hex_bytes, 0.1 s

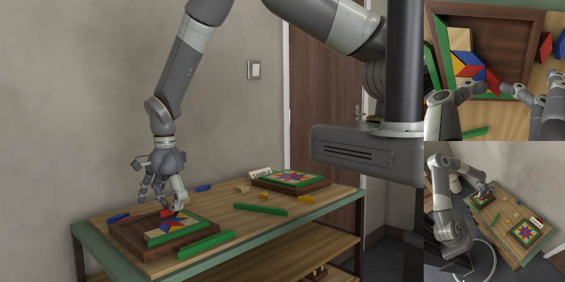R -137 305 848, -1 100 1, -62 -1 78, 21, tips 0 -24 158, 30 111 167, 0 20 160, -30 111 167. Base. Camera 1182, -1 14 99, 100 5 0

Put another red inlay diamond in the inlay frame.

8017FA8158107F3800F53800800800800800800800800800800800800800800800
